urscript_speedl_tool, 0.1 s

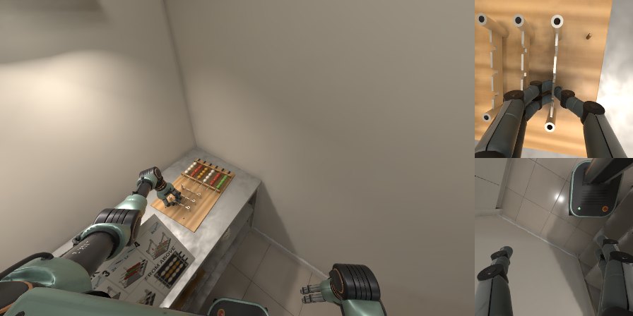R 298 695 52, 11 99 -4, -99 12 6, 126, tips 0 -75 146, 12 74 147, -12 74 147. L -342 794 460, 23 97 -1, -45 10 -89, 0, tips 0 7 145, 12 -8 147, -12 -8 147. Base. Head 7 44. Camera 1680, 0 70 72, 100 0 0

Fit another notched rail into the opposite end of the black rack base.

speedl(in_tool([0.000, 0.000, 0.000, 0.00, 0.00, 0.00]), a=5) # right
rq_move(0) # right
set_thumb([0.000, 0.000, 0.000]) # right
set_index([0.000, 0.000, 0.000]) # right
set_middle([0.000, 0.000, 0.000]) # right
speedl(in_tool([0.012, -0.006, -0.057, 0.00, 0.00, 0.00]), a=5) # left
rq_move(255) # left
set_thumb([0.000, 0.000, 0.000]) # left
set_index([0.000, 0.000, 0.000]) # left
set_middle([0.000, 0.000, 0.000]) # left
set_base([0.000, 0.000, 0.00])
set_head([0.00, 0.00])
